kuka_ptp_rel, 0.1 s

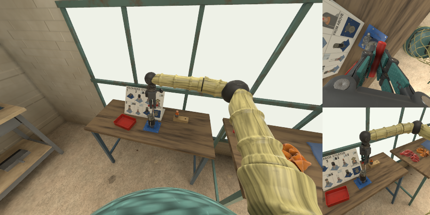R joints 93 26 85 89 -87 -86 -24, 808 -10 277, 0 0 -100, -100 7 0, 14. Torso joints 784. Camera 135 -9 822, 76 -8 -64, -10 -99 0

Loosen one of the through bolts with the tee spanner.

PTP_REL {A1 -0.80, A2 -0.01, A3 0.32, A4 -0.16, A5 -0.62, A6 0.04, A7 10.77}
GRIP(0.0)
SET_torso({t1 7.4})
